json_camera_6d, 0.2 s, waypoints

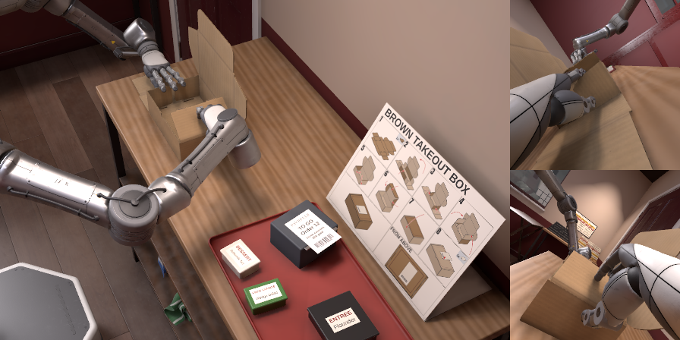R -133 -107 1864, -25 18 95, -34 -94 9, 35, tips 13 17 134, 16 90 135, 7 47 80, -11 44 71. L -282 -219 2132, 23 95 19, -41 -8 91, 59, tips 26 -88 116, 37 -158 101, 6 -170 105, -25 -160 100. Base. Camera 1333, -1 -71 -70
{"right": {"position": [-0.133, -0.107, 1.864], "rotation": [-0.906, 0.298, -0.300, -0.338, -0.937, 0.091], "gripper": 0.035, "thumb": [0.013, 0.017, 0.134], "index": [0.016, 0.090, 0.135], "middle": [0.007, 0.047, 0.080], "ring": [-0.011, 0.044, 0.071]}, "left": {"position": [-0.282, -0.219, 2.132], "rotation": [-0.880, 0.292, -0.374, -0.413, -0.082, 0.907], "gripper": 0.059, "thumb": [0.026, -0.088, 0.116], "index": [0.037, -0.158, 0.101], "middle": [0.006, -0.170, 0.105], "ring": [-0.025, -0.160, 0.100]}, "base": [0.000, 0.000, 0.000]}

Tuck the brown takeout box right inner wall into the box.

{"right": {"position": [-0.140, -0.105, 1.885], "rotation": [-0.907, 0.301, -0.295, -0.360, -0.917, 0.170], "gripper": 0.036, "thumb": [0.013, 0.017, 0.134], "index": [0.015, 0.091, 0.135], "middle": [0.007, 0.047, 0.080], "ring": [-0.011, 0.044, 0.071]}, "left": {"position": [-0.283, -0.214, 2.137], "rotation": [-0.878, 0.285, -0.385, -0.427, -0.101, 0.898], "gripper": 0.057, "thumb": [0.026, -0.088, 0.116], "index": [0.038, -0.154, 0.105], "middle": [0.006, -0.170, 0.105], "ring": [-0.028, -0.152, 0.110]}, "base": [0.000, 0.000, 0.000]}
